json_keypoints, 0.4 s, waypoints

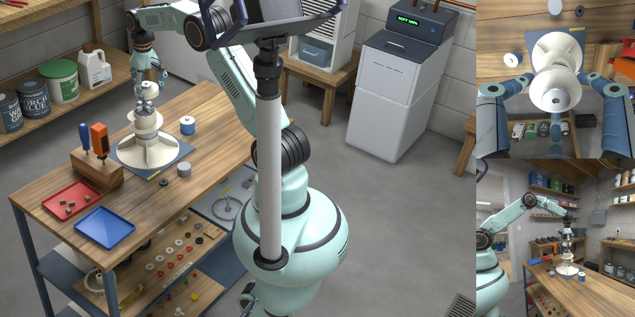R 554 -256 1054, -1 0 -100, 76 65 0, 75, tips 0 -46 146, 40 23 146, -39 23 146. Base. Camera -331 1098 2045, 29 -72 -63, -92 -40 3
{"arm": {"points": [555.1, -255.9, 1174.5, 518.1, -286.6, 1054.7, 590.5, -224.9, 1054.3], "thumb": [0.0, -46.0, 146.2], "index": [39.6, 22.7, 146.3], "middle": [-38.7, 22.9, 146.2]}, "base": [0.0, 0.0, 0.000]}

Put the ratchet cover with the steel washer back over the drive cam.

{"arm": {"points": [567.3, -252.7, 1167.5, 536.3, -278.9, 1047.6, 597.8, -226.7, 1047.4], "thumb": [0.0, -26.3, 142.5], "index": [13.2, 7.9, 138.7], "middle": [-12.9, 7.9, 138.4]}, "base": [0.2, -0.3, 0.000]}
